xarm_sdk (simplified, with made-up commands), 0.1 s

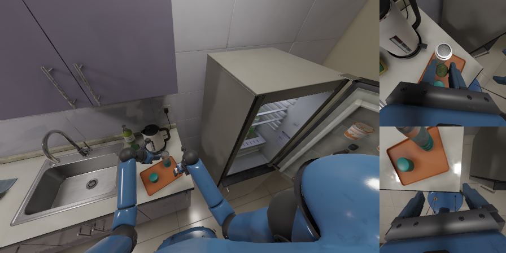R 448 -78 185, 21 14 -97, 18 -98 -10, 94. L 579 64 212, 35 -49 -80, -82 -58 0, 32. Base. Head -16 46. Camera 108 -21 922, 67 -19 -72, -27 -96 0
right.set_servo_cartesian([448.4, -78.1, 184.8, -174.2, -13.5, 9.3])
right.set_gripper_position(850)
left.set_servo_cartesian([579.4, 64.4, 212.0, -179.9, -37.1, -54.9])
left.set_gripper_position(288)
base.move(0.0, 0.0, 0.0)
head.move(-15.9, 45.8)

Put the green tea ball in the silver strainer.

right.set_servo_cartesian([448.5, -78.5, 184.7, -174.2, -13.5, 9.3])
left.set_servo_cartesian([597.9, 37.4, 207.7, -179.9, -37.1, -54.9])
left.set_gripper_position(270)
base.move(0.0, -0.1, 0.0)
